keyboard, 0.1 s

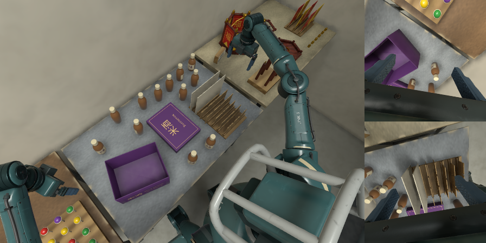R 309 702 717, 2 100 -1, 71 -1 -70, 110. L -378 689 126, 6 99 11, -91 1 42, 110. Base. Camera 1008, 4 88 47, 100 -4 0

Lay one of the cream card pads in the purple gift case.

B 4 11 0.0
